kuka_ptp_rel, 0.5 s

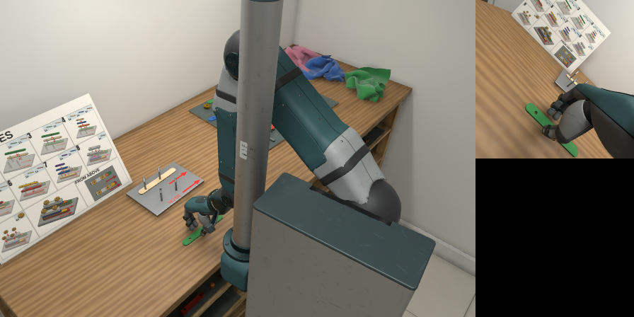R joints -85 48 135 -41 0, 82 415 22, 0 2 -100, 9 100 3, 20, tips 15 29 124, 24 64 126, 7 64 125. Torso joints 719. Base. Camera -511 -97 924, 64 42 -64, 57 -82 3

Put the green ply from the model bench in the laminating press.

PTP_REL {A1 0.02, A2 0.69, A3 -0.41, A4 -0.28, A5 -0.01}
GRIP(20.3)
